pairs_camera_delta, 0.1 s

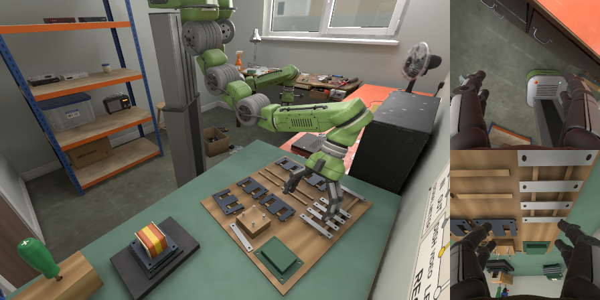R 233 146 592, -30 90 31, 61 43 -67, 110, tips 18 -63 147, 18 63 147, -18 62 147, -18 -62 147. L 380 -223 1325, 3 84 54, -21 53 -82, 126, tips 18 74 147, 18 -74 147, -18 -74 147, -18 74 147. Base. Camera 1378, -3 -84 -54

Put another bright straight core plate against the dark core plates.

R: position x=+48 y=+4 z=+1 rotation rx=-1.7 ry=+0.0 rz=+1.4 grip=+1 thumb thumb_x=+0 thumb_y=+0 thumb_z=+0 index index_x=+0 index_y=+0 index_z=+0 middle middle_x=+0 middle_y=+0 middle_z=+0 ring ring_x=+0 ring_y=+1 ring_z=+0 | L: position x=+0 y=+0 z=+0 rotation rx=-0.1 ry=+0.0 rz=+0.0 | base forward=+0 left=+0 turn_left=+0.0
